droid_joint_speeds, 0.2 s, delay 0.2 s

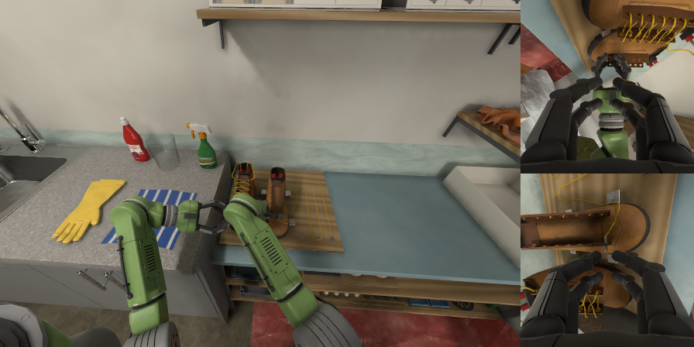R joints -38 -11 71 52 7 -110 -109, 555 30 115, 55 -18 -82, -83 -1 -56, 14, tips 18 -15 146, 18 15 146, -18 15 147, -18 -15 146. L joints 25 -14 46 93 119 -136 -138, 484 148 195, 34 -82 -46, 83 3 56, 14, tips 18 15 147, 18 -15 147, -18 -15 147, -18 15 147. Torso joints 670. Base. Camera 115 15 725, 74 4 -67, 6 -100 1

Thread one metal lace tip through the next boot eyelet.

[0.06, 0.08, -0.08, -0.07, -0.02, 0.09, -0.07, 0.89, 0.000, 0.000, 0.000, 0.000, 0.000, 0.000, 0.000, 0.000, 0.000, 0.000, 0.000, 0.000, 0.00, 0.00, 0.00, 0.00, 0.00, 0.00, 0.00, 0.89, 0.000, 0.000, 0.000, 0.000, 0.000, 0.000, 0.000, 0.000, 0.000, 0.000, 0.000, 0.000, 0.000, 0.000, 0.000, 0.00]
